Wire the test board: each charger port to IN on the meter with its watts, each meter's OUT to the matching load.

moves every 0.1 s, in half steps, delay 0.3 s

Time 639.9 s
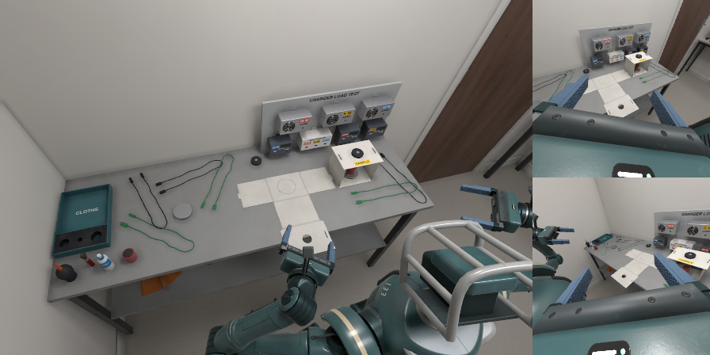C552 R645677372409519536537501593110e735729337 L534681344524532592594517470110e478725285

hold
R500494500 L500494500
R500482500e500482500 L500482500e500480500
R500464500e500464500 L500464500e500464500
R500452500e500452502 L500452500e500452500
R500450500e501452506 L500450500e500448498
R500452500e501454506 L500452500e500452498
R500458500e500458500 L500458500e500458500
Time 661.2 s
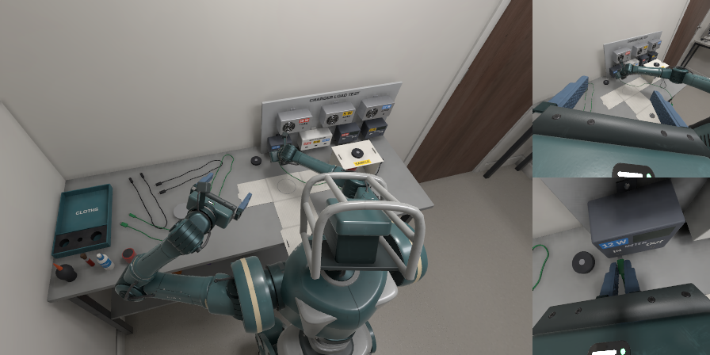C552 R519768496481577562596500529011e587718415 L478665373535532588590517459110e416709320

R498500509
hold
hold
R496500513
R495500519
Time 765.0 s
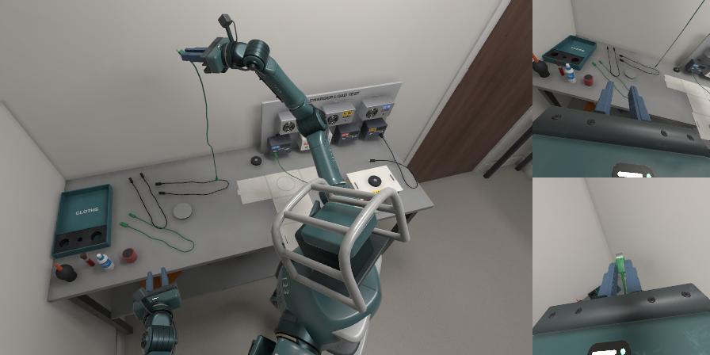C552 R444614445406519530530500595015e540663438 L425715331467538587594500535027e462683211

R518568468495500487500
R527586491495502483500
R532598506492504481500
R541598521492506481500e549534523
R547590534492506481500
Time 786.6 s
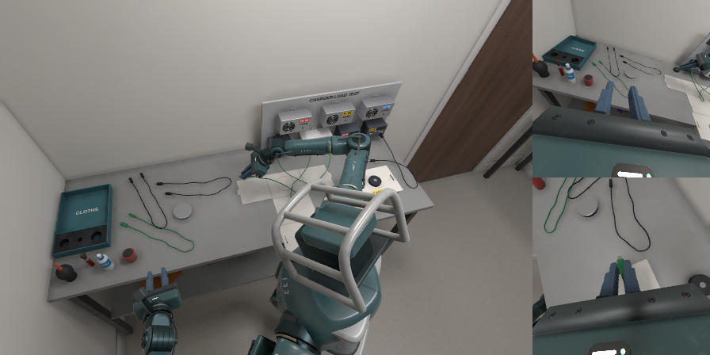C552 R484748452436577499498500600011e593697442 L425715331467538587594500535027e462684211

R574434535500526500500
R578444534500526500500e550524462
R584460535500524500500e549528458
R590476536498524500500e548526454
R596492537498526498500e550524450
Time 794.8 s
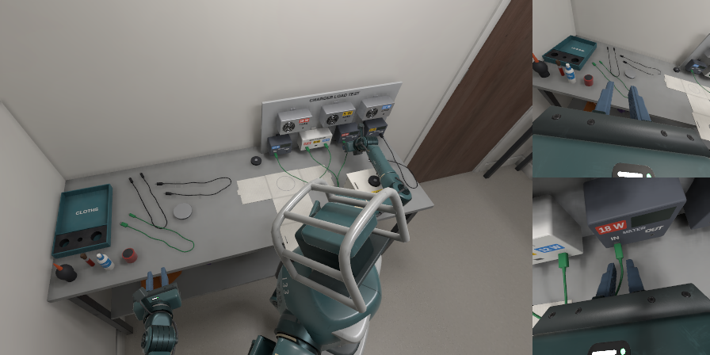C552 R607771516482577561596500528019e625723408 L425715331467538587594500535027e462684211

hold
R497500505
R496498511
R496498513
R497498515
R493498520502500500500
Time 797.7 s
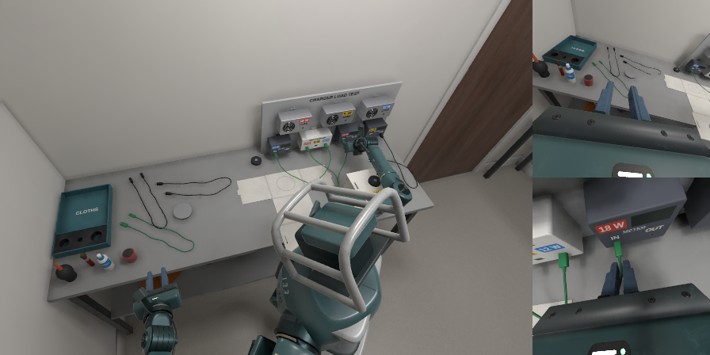C552 R607771516482576562596500528014e625723408 L425715331467538587594500535027e462684211

hold
R500498500
hold
R498496500
R500490498
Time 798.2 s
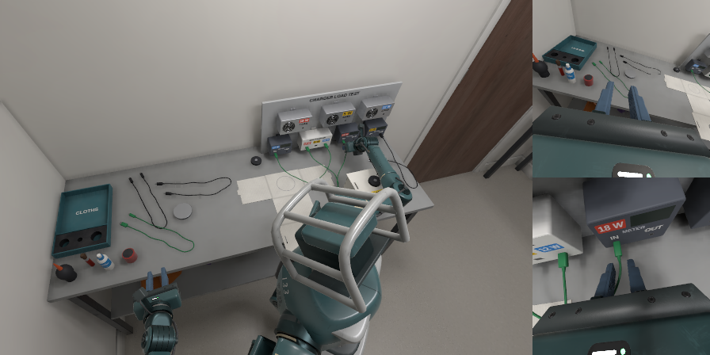C552 R607771516482576562596500528022e625723408 L425715331467538587594500535027e462684211

R498480498
R497470494e506492497
R482460491500496500500e507492493
R466456482500492500500e510488490
R442452474500486500500e510486490
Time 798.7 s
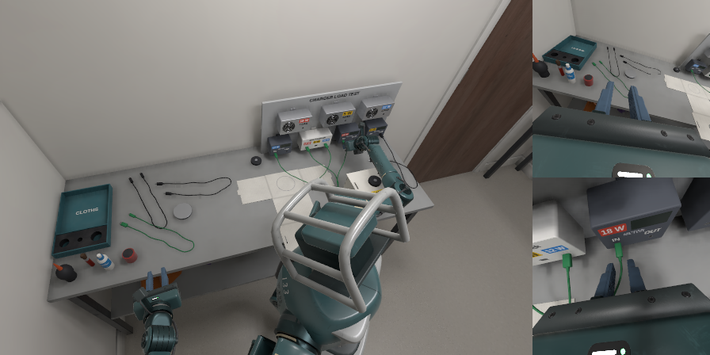C552 R607767515482576562596500528022e626721407 L425715331467538587594500535027e462684211

R424448465500482500500e510486490
R411448462498478500500e507488495
R407452460498478500500e504490499
R403460459500478500500
R401472457500476500500
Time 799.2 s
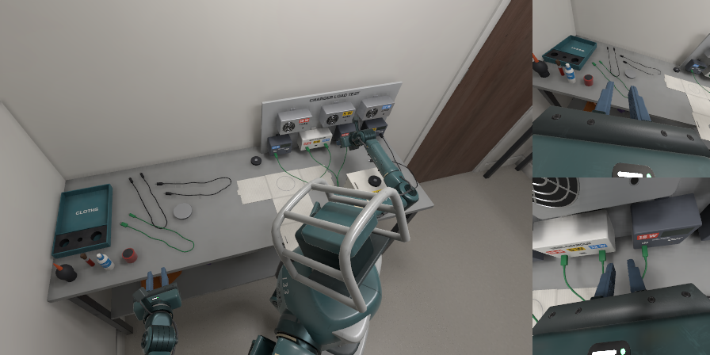C552 R591754508474577559591500541022e629718404 L425715331467538587594500535027e462684211

R400486455500476500500e496496511
R398496456498478502500e493498516
R396500456498478502500e490500520
R396500454500478500500e485496527
R396500454500478500500e482494532
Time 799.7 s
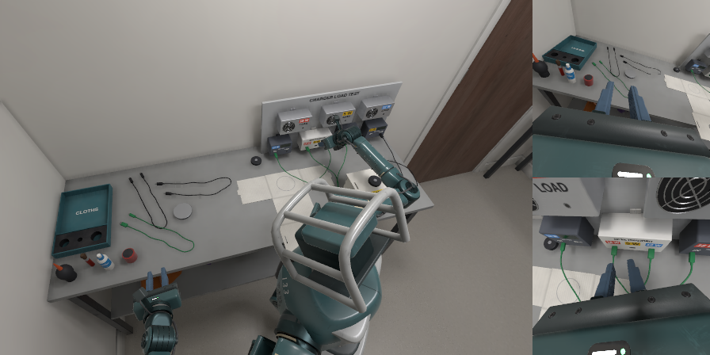C552 R565747496462577552581500559022e628716407 L425715331467538587594500535027e462684211

R396500454500478500500e478492537
R396500456500478500500e475490541
R396500454500476500500e470486546
R396500454500476500500e463484552
R396500454500478502500
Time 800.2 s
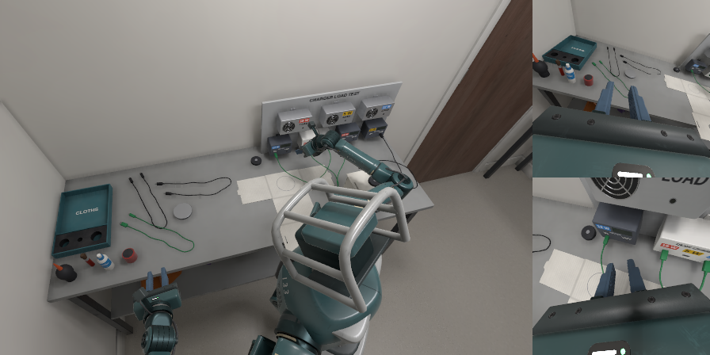C552 R537747483453577544568500574022e623714416 L425715331467538587594500535027e462683211

R396500454500478502500
R396500454498478500500
R396500454500478500500
R396500454500478500500
R396500454500478500500
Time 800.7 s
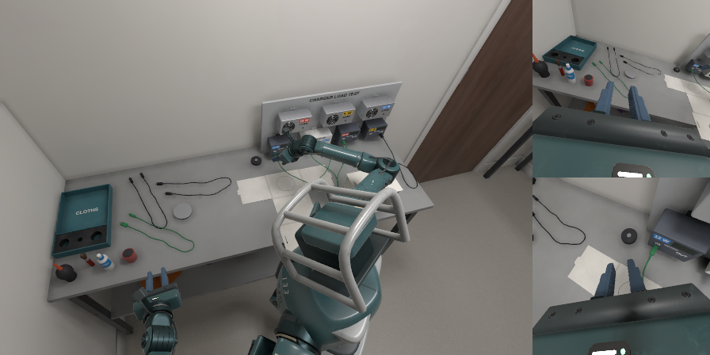C552 R509747471445577533551500586022e611707430 L425715331467538587593500535027e462684211

R396498456500478500500
R396500454500478500500
R398500454500478502500
R396500454500478502500
R396498454500478500500
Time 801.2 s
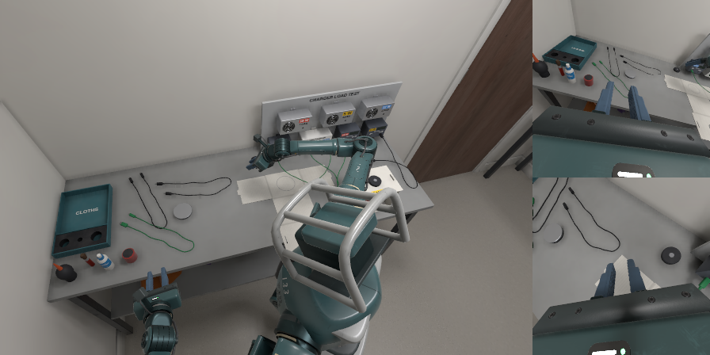C552 R482748459440577521533500595022e589696444 L425715331467538587593500535027e462684211

R396500452500476500500
R398504454500478500500e395474503
R398510454498478500500e393478495
R398512456500478502500
R403514457500478502500
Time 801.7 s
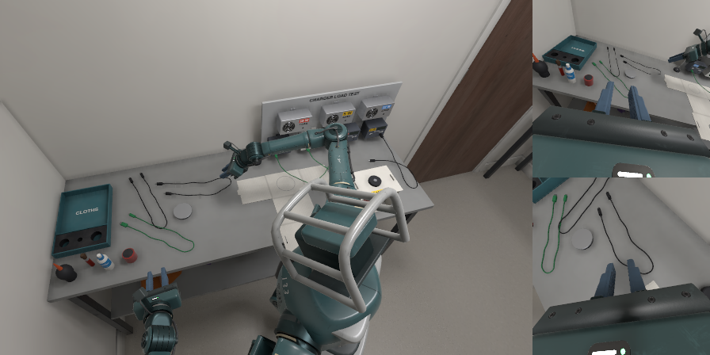C552 R454748446437577508513500599022e561688448 L425715331467538587593500536027e462684211

R409514460500480500500
R425514467500484500500
R449510477500488500500
R473504487
R489502496
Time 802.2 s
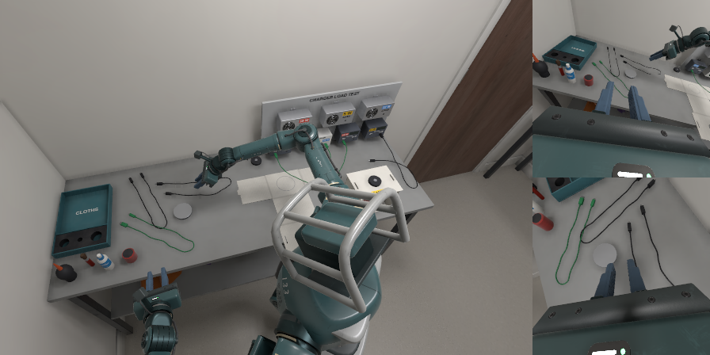C552 R429752435436577496494500600022e536688443 L425715331467538587593500535027e462684211

hold
hold
hold
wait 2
R500498502
hold
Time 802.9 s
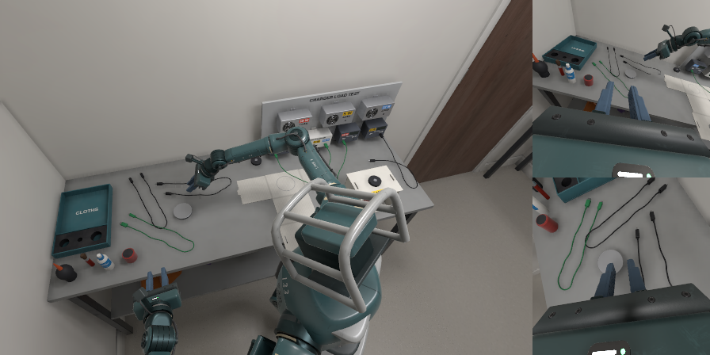C552 R426752433436577495492500600022e532689442 L425715331467538587594500535027e462684211

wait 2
B502502499
B507507495
B515515490
B523522486
B529528482
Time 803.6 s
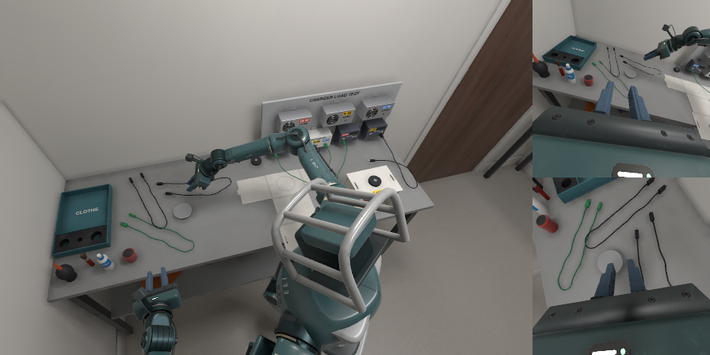C552 R425752434436577495492500600022e532689441 L424715331468538587594500535027e460684211

B533531480
B534532479
B532530480
B528527482
B522521486
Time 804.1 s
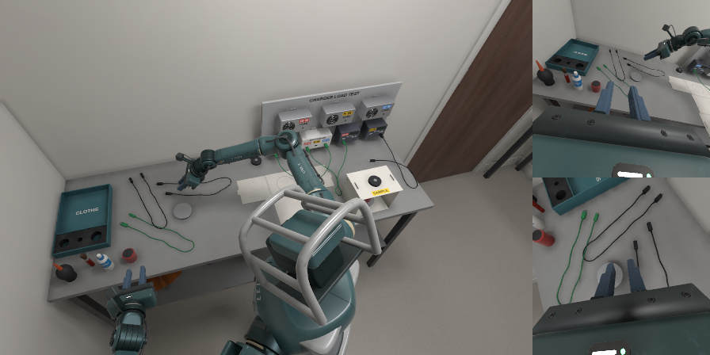C552 R413752435436577499499500600022e520689436 L405715332473538589596500529027e434684210

B515515491
B507507496
hold
hold
hold
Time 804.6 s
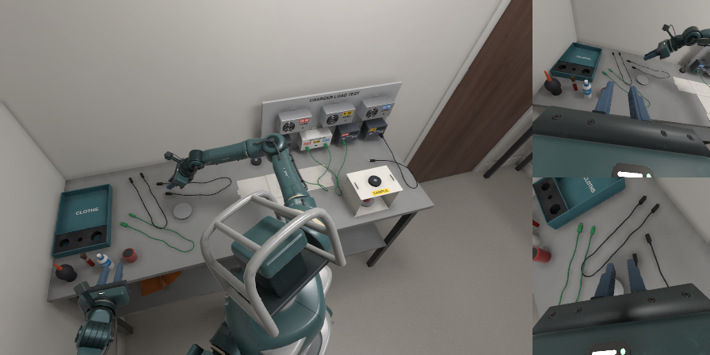C552 R405752436436577502503500600022e512689432 L392715334478538590597500524027e416684211

hold
hold
hold
R499508504
R498520511
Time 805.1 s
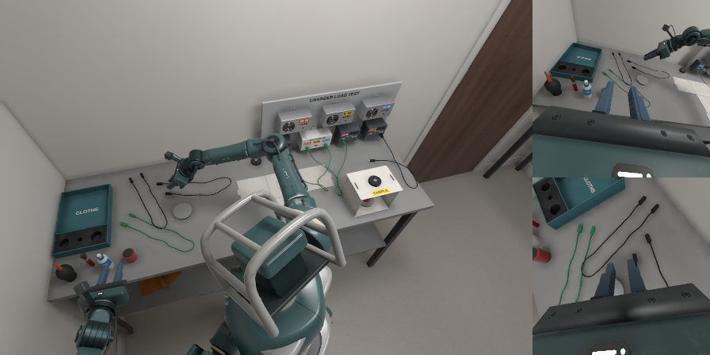C552 R405752436436577502503500600022e512689432 L393715334477538590597500524027e416684211

R497538517
R497552525
R495560529
R495558527
R496544521
R499528514
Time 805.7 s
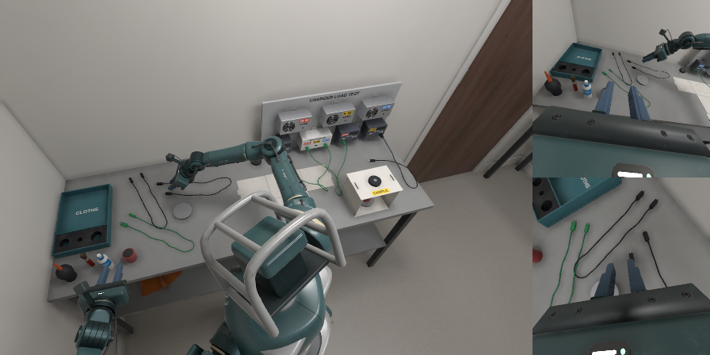C552 R404761440436577502503500600022e509696432 L393715334477538590597500524027e416684211

R499512506
hold
hold
hold
hold
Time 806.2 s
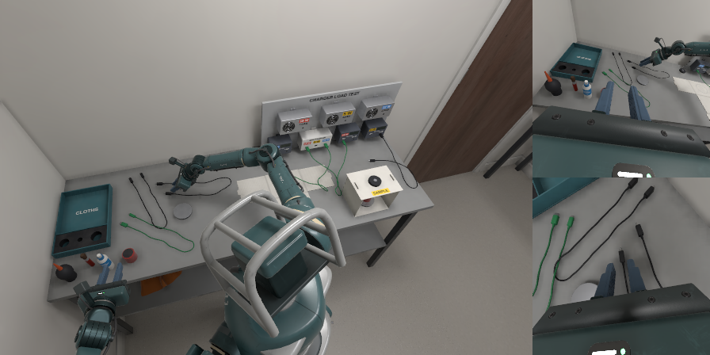C552 R404769445436577502503500600022e508701431 L393715334477538590597500524027e416684211

hold
R490510500
R482520499
R471530499500502500500
R465534500
R472536501500502500500
R484530501
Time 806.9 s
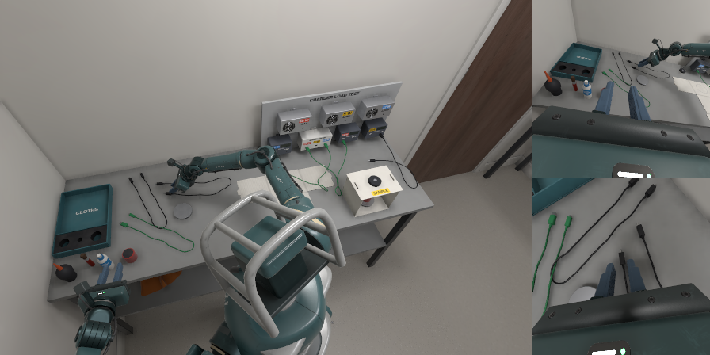C552 R400773445436577502504500600022e503703429 L393715334477538590597500524027e416684211

R492522501
R498518500
R500514500
R500510500
R500506500
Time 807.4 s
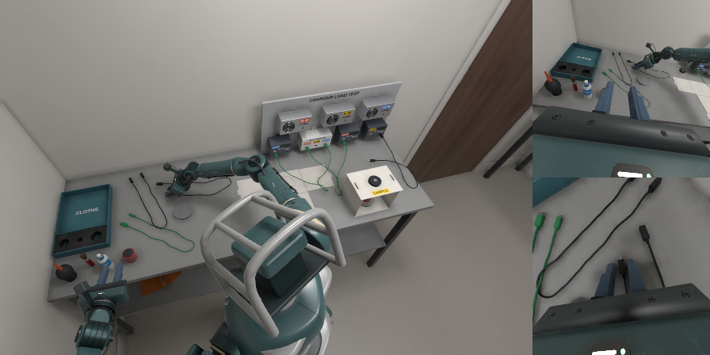C552 R396780445436577503505500600022e498710425 L393715334477538590597500524027e416684211

hold
hold
R500506500500502500478
hold
hold
hold
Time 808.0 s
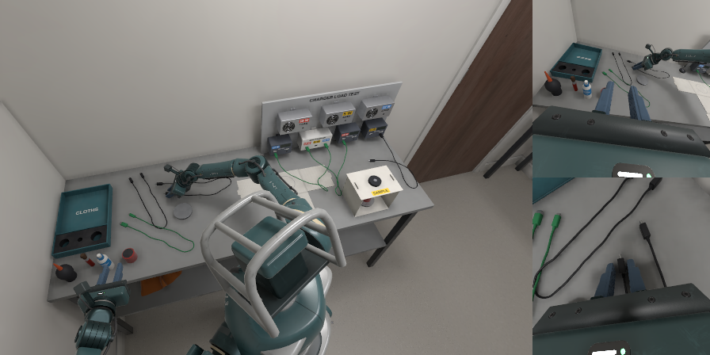C552 R396781444436576503505501600017e498710425 L393715334477538590597500524027e416684211

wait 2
R500498502
R501488504
R507466505500502500500
R517448505500504500500
R537434513500510500500
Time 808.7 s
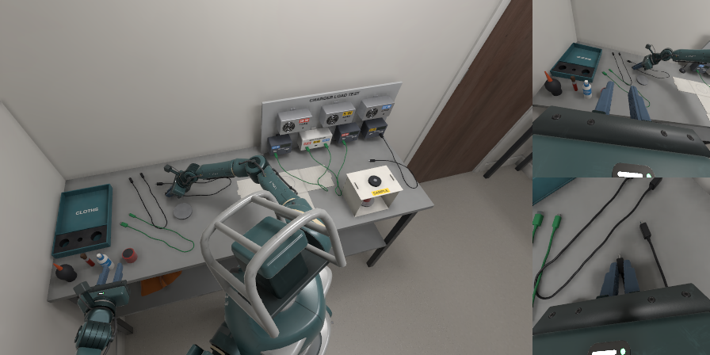C552 R396781445436577503506500600011e498709425 L393715334477538590597500524027e416684211

R554428518500514500500e556428528 Le500500500
R567422522500518500500e568424526
R573422523500522498500
R576422525500522498500
R578422524500522500500
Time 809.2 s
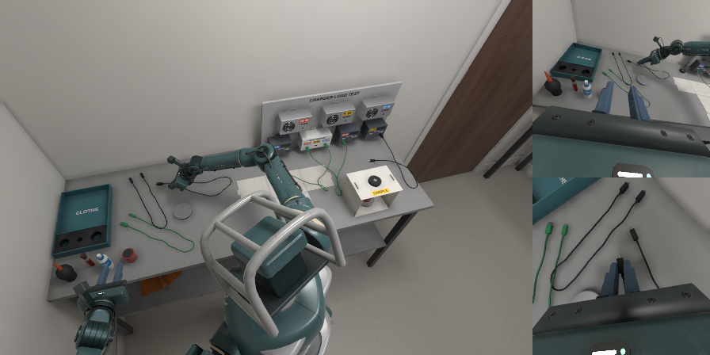C552 R405765448436576509514500599011e511693432 L393715334478538590597500524027e416684211

R578422526500522500500
R576424527500522500500
R576424525500522498500
R576424525500522498500
R580434524500522498500
